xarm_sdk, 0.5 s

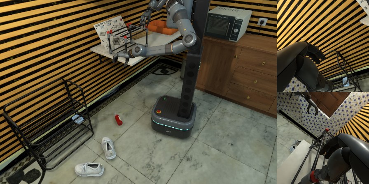R 416 -210 1062, 6 20 -98, 28 94 21, 40, tips 17 19 123, 26 75 125, 6 75 125, -15 75 121. L 398 418 955, 40 -1 -92, -92 1 -40, 60, tips 17 -9 124, 27 -85 125, 6 -85 125, -16 -85 121. Base. Camera -221 1557 1642, 31 -74 -60, -93 -37 -2
right.set_servo_cartesian([415.8, -209.7, 1061.6, 167.8, 0.1, 163.1])
right.set_gripper_position(351)
right.move_thumb(16.9, 18.8, 123.1)
right.move_index(26.1, 74.9, 124.7)
right.move_middle(5.6, 75.0, 124.8)
right.move_ring(-15.1, 75.3, 121.0)
left.set_servo_cartesian([397.7, 417.7, 955.0, -156.3, -0.6, -90.6])
left.set_gripper_position(528)
left.move_thumb(17.0, -8.6, 123.9)
left.move_index(27.0, -84.7, 125.1)
left.move_middle(5.6, -84.8, 124.9)
left.move_ring(-16.0, -85.4, 121.2)
base.move(0.0, 0.0, 0.0)

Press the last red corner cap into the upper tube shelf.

right.set_servo_cartesian([421.4, -211.0, 1066.8, 167.8, 0.1, 163.1])
right.set_gripper_position(355)
right.move_thumb(17.2, 17.8, 124.0)
right.move_index(25.8, 74.5, 124.7)
right.move_middle(5.6, 74.6, 124.8)
right.move_ring(-14.8, 74.6, 121.0)
left.set_servo_cartesian([398.1, 417.7, 954.8, -156.4, -0.6, -90.6])
left.set_gripper_position(531)
left.move_thumb(17.1, -8.4, 123.9)
left.move_index(27.1, -84.9, 125.1)
left.move_middle(5.6, -84.9, 125.0)
left.move_ring(-16.1, -85.5, 121.2)
